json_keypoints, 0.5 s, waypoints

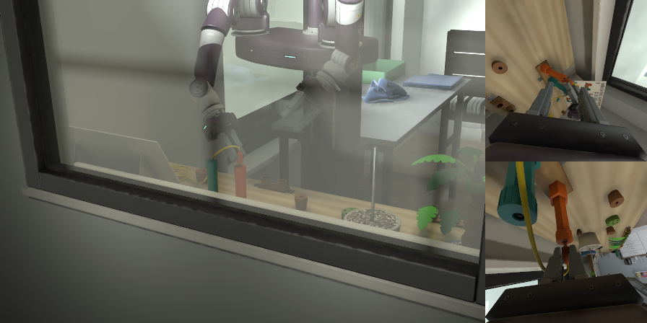R 448 140 189, 8 72 -69, -99 11 0, 16. L 335 243 281, 69 -26 -67, 63 -23 74, 49. Base. Camera 1567 1337 766, -65 -68 -34, -72 70 -3
{"right": {"points": [438.8, 52.7, 270.8, 465.8, 137.7, 188.5, 430.3, 141.5, 188.6]}, "left": {"points": [251.8, 273.9, 361.9, 356.8, 235.2, 306.5, 313.1, 250.8, 255.6]}, "base": [0.0, 0.0, 0.000]}

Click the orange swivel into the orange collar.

{"right": {"points": [438.0, 52.3, 250.6, 461.4, 137.6, 168.2, 433.8, 140.6, 168.3]}, "left": {"points": [251.1, 273.7, 362.1, 356.1, 235.0, 306.8, 312.4, 250.6, 255.8]}}
